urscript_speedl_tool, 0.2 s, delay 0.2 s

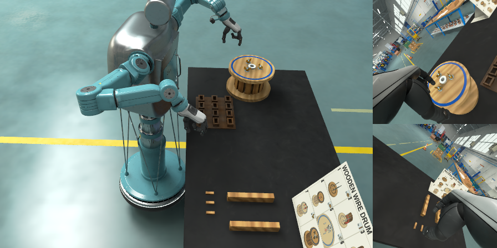R 60 994 988, 1 100 0, 96 0 -28, 26, tips 16 18 124, 15 75 125, 6 43 74. L 276 1023 1718, 0 100 0, -96 0 29, 47, tips 15 -4 124, 15 -90 125, 6 -43 74. Base. Camera 2157, 2 69 72, 100 -2 0

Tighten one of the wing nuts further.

halt
